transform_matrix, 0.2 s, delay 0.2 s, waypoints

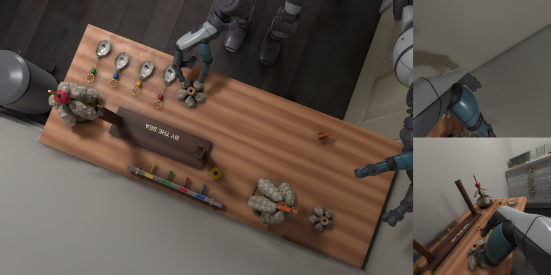R 496 -134 68, 76 25 -60, 31 -95 0, 21, tips 22 29 153, 23 87 154, 9 54 93. L 656 392 334, 83 -54 -14, -49 -82 29, 119, tips 21 14 152, 30 -130 154, 6 -130 154. Base. Camera 730 10 1166, -7 -3 -100, -36 93 0
right matrix: 0.571 0.311 0.760 0.496 0.185 -0.950 0.250 -0.134 0.800 -0.002 -0.601 0.068; gripper: 0.021; thumb: 0.022 0.029 0.153; index: 0.023 0.087 0.154; middle: 0.009 0.054 0.093
left matrix: 0.272 -0.489 0.829 0.656 0.178 -0.821 -0.542 0.392 0.946 0.295 -0.136 0.334; gripper: 0.119; thumb: 0.021 0.014 0.152; index: 0.030 -0.130 0.154; middle: 0.006 -0.130 0.154
base: 0.000 0.000 0.000

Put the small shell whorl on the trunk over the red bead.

right matrix: 0.572 0.311 0.759 0.519 0.185 -0.951 0.250 -0.125 0.799 -0.003 -0.601 0.053; gripper: 0.019; thumb: 0.022 0.032 0.153; middle: 0.009 0.054 0.092
left matrix: 0.275 -0.502 0.820 0.657 0.173 -0.813 -0.556 0.393 0.946 0.295 -0.136 0.334
